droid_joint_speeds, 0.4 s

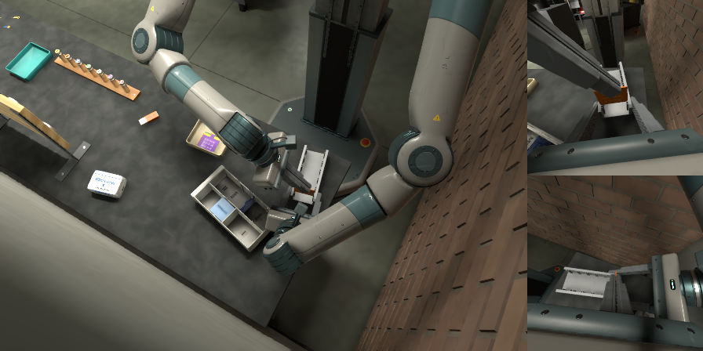R joints 49 13 -74 94 -112 67 -32, 489 148 940, -12 54 -83, 98 22 0, 1. L joints 54 18 -80 51 101 -104 45, 486 147 870, -76 -17 -63, -22 98 0, 69. Torso joints 902. Camera 799 272 1824, -30 -24 -92, -49 87 -7

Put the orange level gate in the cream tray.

[-0.04, 0.24, 0.02, 0.30, -0.11, -0.04, 0.05, 1.00, 0.00, 0.00, 0.00, 0.00, 0.00, 0.00, 0.00, 0.54, 0.000]
